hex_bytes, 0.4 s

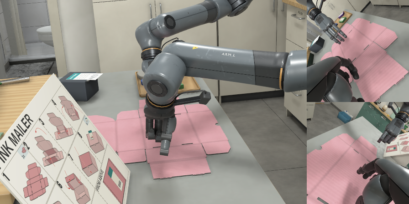R -9 485 1290, -1 100 7, 7 7 -100, 96, tips 17 -13 122, 29 106 123, 6 107 125, -18 107 121. L -11 478 959, -11 99 -12, 7 -12 -99, 25, tips 17 -18 108, 27 -75 109, 6 -44 75, -13 -40 66. Base. Camera 1321, -2 35 94, 100 7 0

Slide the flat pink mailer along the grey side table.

5C540F8078F87F77E80008008008008008008008008008008008008005D26FA8CB74778C7FEBC2800800800800800800800800800800800800800800800
